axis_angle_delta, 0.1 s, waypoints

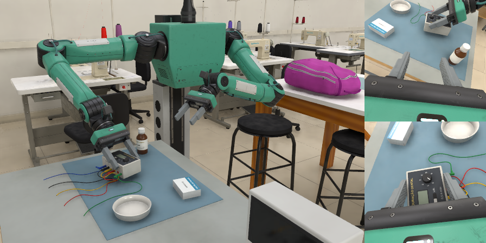R 575 -559 53, 74 21 -64, 27 -96 -1, 70. L 525 -310 135, 25 -83 -50, -96 -29 0, 60. Camera 1469 -894 499, -81 49 -32, 52 86 0

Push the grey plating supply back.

right position: -0.1 -1.1 -1.0; rotation: -0.09 0.00 -1.00 0.5; gripper: 6.0
left position: 0.0 0.0 0.0; rotation: -0.72 -0.32 -0.62 0.7
